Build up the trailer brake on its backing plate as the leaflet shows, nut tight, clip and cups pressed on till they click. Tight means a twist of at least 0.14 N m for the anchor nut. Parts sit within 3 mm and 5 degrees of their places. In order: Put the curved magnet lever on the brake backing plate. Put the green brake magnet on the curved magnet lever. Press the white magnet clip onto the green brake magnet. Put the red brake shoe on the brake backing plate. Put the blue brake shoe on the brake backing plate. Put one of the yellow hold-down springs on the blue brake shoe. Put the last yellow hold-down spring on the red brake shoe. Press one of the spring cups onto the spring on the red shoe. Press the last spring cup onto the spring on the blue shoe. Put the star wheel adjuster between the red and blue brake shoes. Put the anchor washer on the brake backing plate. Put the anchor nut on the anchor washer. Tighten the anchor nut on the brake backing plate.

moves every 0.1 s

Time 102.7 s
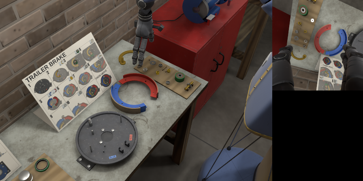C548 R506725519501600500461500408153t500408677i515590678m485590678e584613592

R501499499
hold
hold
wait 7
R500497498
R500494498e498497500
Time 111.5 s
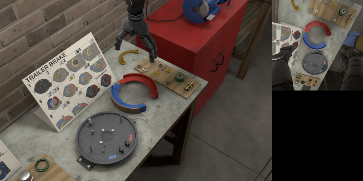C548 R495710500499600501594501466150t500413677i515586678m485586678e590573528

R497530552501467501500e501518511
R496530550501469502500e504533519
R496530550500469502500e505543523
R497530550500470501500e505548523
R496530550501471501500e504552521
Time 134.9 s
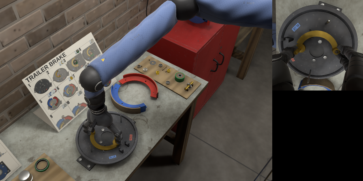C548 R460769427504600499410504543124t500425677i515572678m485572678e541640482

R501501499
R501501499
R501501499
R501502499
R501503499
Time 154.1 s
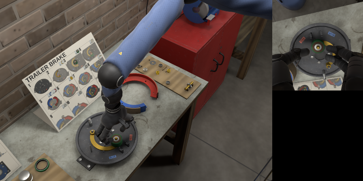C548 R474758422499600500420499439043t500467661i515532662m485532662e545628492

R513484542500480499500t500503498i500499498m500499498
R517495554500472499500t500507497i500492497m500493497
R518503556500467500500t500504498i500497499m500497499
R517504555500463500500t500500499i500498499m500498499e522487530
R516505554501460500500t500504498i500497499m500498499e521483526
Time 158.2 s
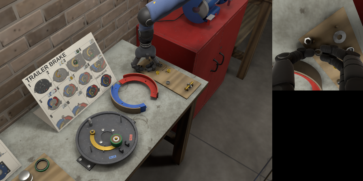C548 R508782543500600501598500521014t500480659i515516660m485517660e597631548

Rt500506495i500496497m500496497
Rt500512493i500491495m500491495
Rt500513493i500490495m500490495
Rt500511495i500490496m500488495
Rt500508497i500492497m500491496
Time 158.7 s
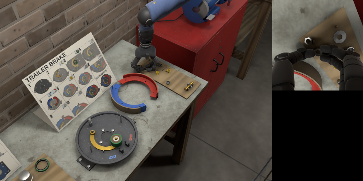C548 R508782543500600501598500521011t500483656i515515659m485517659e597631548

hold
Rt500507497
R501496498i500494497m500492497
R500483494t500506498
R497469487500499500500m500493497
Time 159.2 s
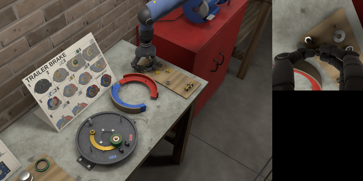C548 R508779542500600501598500521011t500482657i515514659m485517660e598630548

R492468469500495500500
R487475450500490500500i500493496m500492495
R485483442500487499500t500507497
R483487440500485499500t500506497i500494496e471493481
R483490439500483500500t500504499i500495498m500494497e469493477
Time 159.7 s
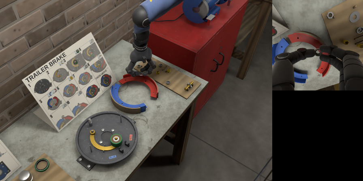C548 R500767517500600501592500539011t500482657i515514659m485517660e589622542

R484491439499482500500e469494476
R486490440499483499500
R484488440500483500500t500505498i500495497
R485492439500483500500
R484490439499484500500t500504499i500496497m500495497e468496468
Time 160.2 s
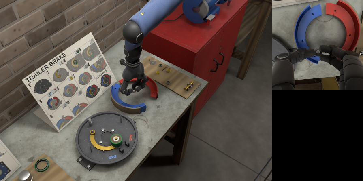C548 R491763484500600500574500568011t500482658i515514660m485517660e572618528

R484490439499487500500
R485490441499490500500t500503499
R485491441500494500500
R484490440
R484491439e473502462
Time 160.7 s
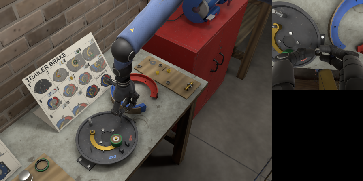C548 R482758451500600500562500579012t500481658i515514659m485517660e556617509

R485492440e473502459
R485496441e475505459
R486503447
R491513464
R495516482
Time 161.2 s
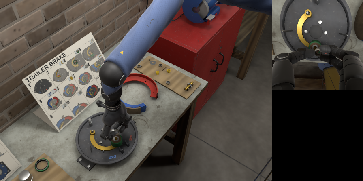C548 R474759423500600500562500578012t500481658i515514659m485517660e544620488

R500512494t500505498m500494497
R501503498t500504498m500495497
hold
hold
hold
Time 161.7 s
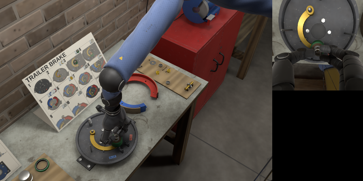C548 R473763421500600500562500578012t500481658i515514659m485517660e543622486

hold
R501500498
R501502498
R501503498
R501504498
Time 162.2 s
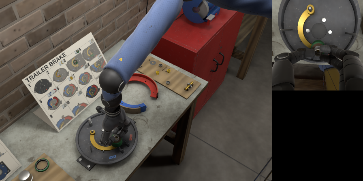C548 R473764421500600500562500578012t500481658i515514659m485517660e542623486

R501503499
R501502499
R501502499
R501503499
R501503498t500506498i500494497m500493497
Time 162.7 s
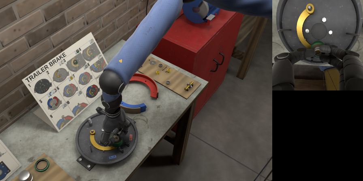C548 R473766421500600500562500578012t500481658i515514659m485516660e542625486

R501503498t500507497i500493496m500492496
R501502499t500508496i500492495m500491495
R501498499
Rt500508497
hold
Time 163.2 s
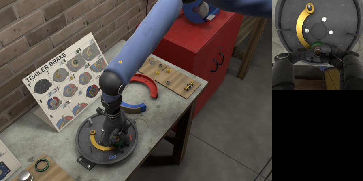C548 R473766421500600500562500578011t500482658i515514659m485516660e542625485

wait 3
Rt500504499i500496498m500495498
Rt500500499i500500499m500499500
Rt500498500i500502500m500501500
Rt500497500i500503500m500503500
Rt500496500i500504500m500504500
Rt500495500i500507500m500506500
hold
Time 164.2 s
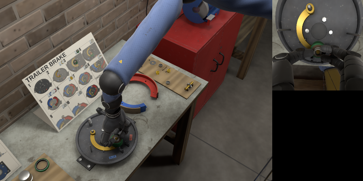C548 R473766421500600500562500578020t500477658i515518659m485521660e542625486

Ri500505501m500503500
hold
hold
Rt500500501
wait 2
R504486505500502500500t500492500i500508500m500508500
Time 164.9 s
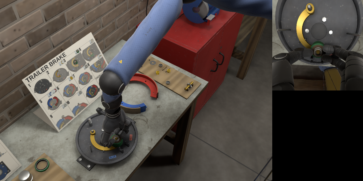C548 R473766421500600500562500578026t500475659i515523660m485523660e542625486

R507474515500507500500t500488501i500512501m500512501
R513478533500520500500
R518491549500534500500
R519498556500543499500i500503501
R519501554499548499500
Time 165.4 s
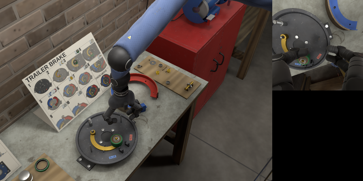C548 R482759445500600500595501532050t500463660i515535661m485535661e554624506

R518503550500550499500e528516539
R517502545500550499500e526514534
R516501543500550499500
R516502544500550499500
R515501543501549500500e526514526
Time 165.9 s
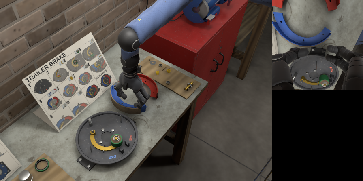C548 R490760471500600499580500439050t500463660i515535662m485535661e571632527

R516503543501550499500e527513524
R516502544500551499500e529512524
R516501544500549500500e529512523
R518502548500549500500e532511524
R519503551500549500500
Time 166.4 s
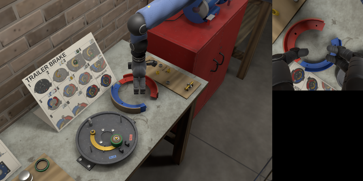C548 R500762498500600500494500400050t500463660i515535662m485535661e588638542

R519503552500545500500
R517505549500538500500
R513509536500526500500
R509511522501515499500
R504506509501507500500
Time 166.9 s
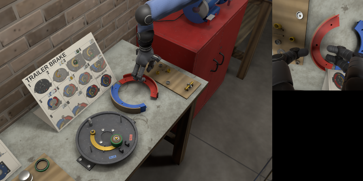C548 R507767518500600500444500417050t500463660i515535662m485535661e602643550

hold
hold
hold
hold
hold
R501508501e495504497
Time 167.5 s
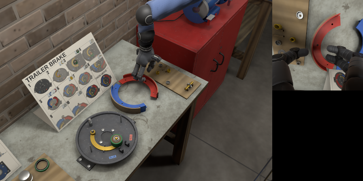C548 R507768518500600500443500418050t500463660i515535662m485535661e603644550

R502517503e496507497
R502522502
R501523499500501500500
R501521498
R501515498
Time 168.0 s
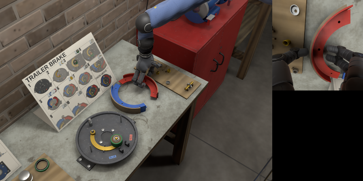C548 R507780519501600500443500418050t500463660i515535662m485535661e601649548

R501507499
hold
hold
R501498499
Rt500505499i500496499m500496499
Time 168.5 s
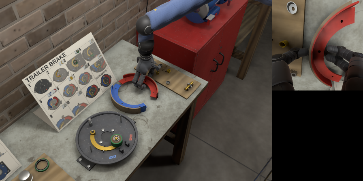C548 R507782519500600500443500418050t500463660i515535662m485535661e601650548

Rt500513499i500488499m500488499
Rt500512499
Rt500503499i500494499m500494499
Rt500503498i500497498
Rt500509495i500492496m500492496
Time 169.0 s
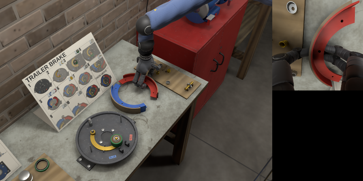C548 R507782519500600500443500418036t500469659i515528661m485528661e601650548

Rt500516492i500488494m500488494
Rt500517492i500486494m500487494
Rt500517492m500486494
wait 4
R501496498
R501495498
hold
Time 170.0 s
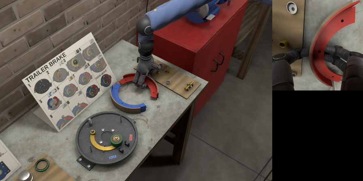C548 R507782519500600500443500418034t500471659i515527660m485527660e602650548

R500496499
hold
R500494497
R498483491
R493471482
R486469465e480488490
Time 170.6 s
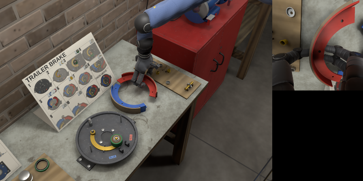C548 R505775514500600500442500418034t500471659i515527660m485527660e600648548

R480471450
R476476443
R475480442
R475482442e462492472
R477482443e461482470
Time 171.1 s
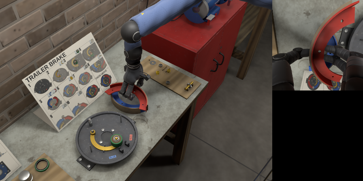C548 R492765483500600500442500418034t500471659i515527660m485528660e582644536

R476481442e460486466
R476482443e463491465
R477485444e462485462
R479490447499499501500e465488463
R485499462e477501473
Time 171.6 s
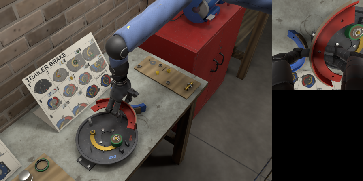C548 R479759454500600500443500418034t500471659i515527660m485528660e561635516

R492508478e487508483
R498506490e494508492
R500499497
hold
hold
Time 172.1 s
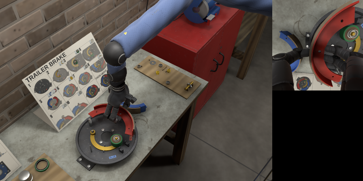C548 R477762451500600500443500418034t500471659i515527660m485528660e558637512

hold
R500497498
R500498498
R500499499
hold
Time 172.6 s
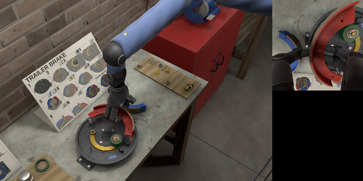C548 R477762450500600500443500418034t500471659i515527660m485528660e558638511

hold
hold
R502497499
R502499501499501500500
R502500501
R501501500
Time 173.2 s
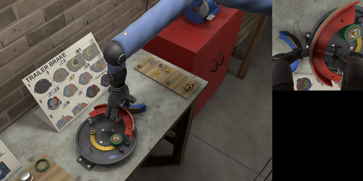C548 R477763451500600499442499418034t500471659i515527660m485528660e559638512

R501502499
R501503498
R501503498
R501502499
R501501499
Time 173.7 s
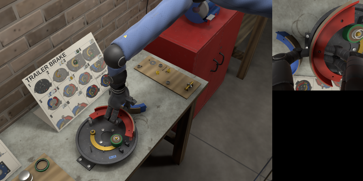C548 R477766451500600499442499418034t500471659i515527660m485528660e558641512

R500502499
R500502499
R501502499
R501502498
R501502498
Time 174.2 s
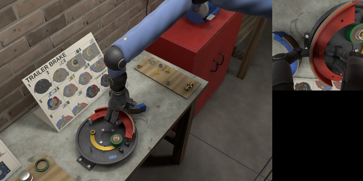C548 R477769451500600499442499418034t500471659i515527660m485528660e558642511

R501501499
R501501499
R501500499
R501500499
R501500499
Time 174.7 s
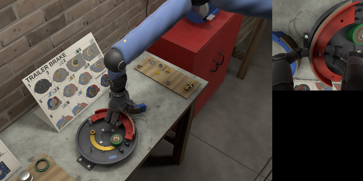C548 R477772451500600499442499418034t500471659i515527660m485528660e558644511

R501500498
R501499498
R501499499
R501499499
R501500499
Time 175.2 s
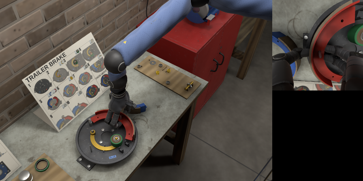C548 R477773451500600499442499418034t500471658i515527660m485528660e558645511

hold
R501496499
hold
R500497499
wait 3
R501499498t500511496i500490496m500490496
Rt500503499i500497499m500497499
R501498498t500499500i500501500m500501500
R501498499t500498500i500502500m500502500
Rt500497500i500503500m500503500
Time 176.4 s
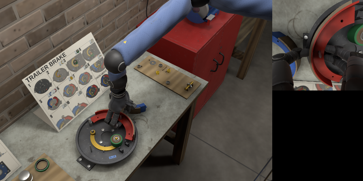C548 R477773451500600499442499418037t500469659i515528661m485529660e558645511

Rt500496501i500505500m500504500
Rt500494501i500507500m500506501
Rt500496500i500505500m500504500
Rt500498500i500502500m500502500
hold
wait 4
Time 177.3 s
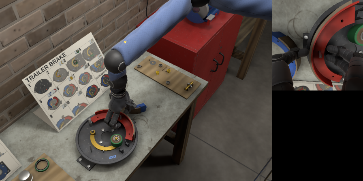C548 R477773451500600499442499418049t500463659i515535661m485535661e558645511

R501498499
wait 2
R501496499t500500501i500500501m500501501
R501480499
R501465500500498499500
R500462508500485499500
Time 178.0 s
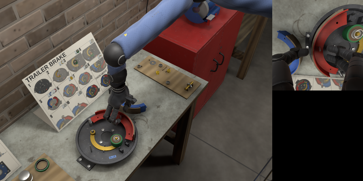C548 R477763452500600498446499416050t500463660i515535662m485536661e559641513

R499470516501471500500e502472505
R499483518501462500500
R498493517500457500500
R498499515500456500500
R499500514501455500500e497485497
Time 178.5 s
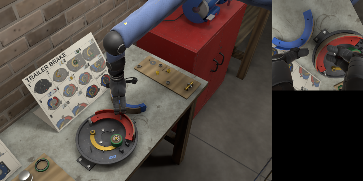C548 R476758462501600499521499402050t500463660i515535662m485536661e560629515

R499501512501454500500e495484493
R499502512500454500500e496488494
R499502512500453501500e497489495
R499502512500454501500e497486495
R500503512500454501500
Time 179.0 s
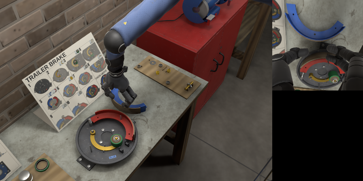C548 R475760469501600500589499455050t500463660i515535662m485536661e559619513

R499503512500453501500
R499503513500451501500
R499505514501452501500
R499506515501453501500
R499510514500458500500e497505497
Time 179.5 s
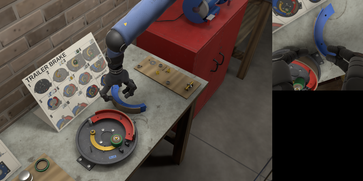C548 R474763478501600500590499544050t500463660i515535662m485536661e558612510

R499513512500465500500e501520505
R500509508500480501500e503519507
R501502502500493501500e502511504
hold
hold
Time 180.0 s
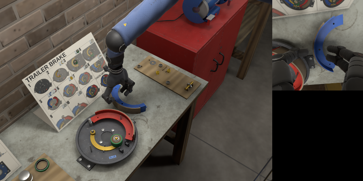C548 R474767481500600500575500566050t500463660i515535662m485536661e559617513

hold
R501499499
hold
hold
R501499499
hold
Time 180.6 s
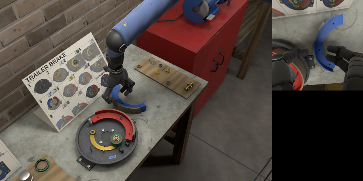C548 R474767481500600500575500566050t500463660i515535662m485536661e559618513

hold
R501507500e498515499
R501517502500499500500e500528502
R501523502
R501524500e500537502
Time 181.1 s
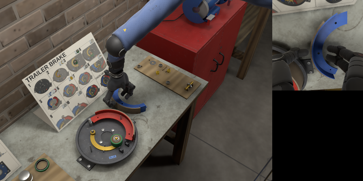C548 R474775482501600500575500567050t500463660i515535662m485536661e559626513

R500518499e499531501
R503517498e498520497
R501508498e497510496
Re497506497
hold
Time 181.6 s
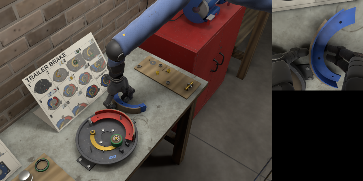C548 R474781482500600500575500566050t500463660i515535662m485536661e559634514

hold
Rt500504498i500496498m500496498
Rt500512498i500488498m500488498
Rm500488499
Rt500502500i500494500m500495500
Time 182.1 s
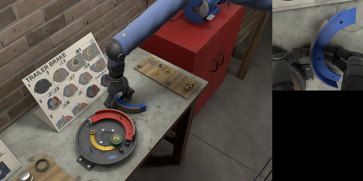C548 R474781482500600500575500566036t500470660i515528661m485528661e559634514

Rt500503498i500498498m500499499
Rt500510495i500493496m500494496
Rt500516492i500488494m500489494
Rt500518492i500486495m500487495
hold
Rt500516493i500487495
hold
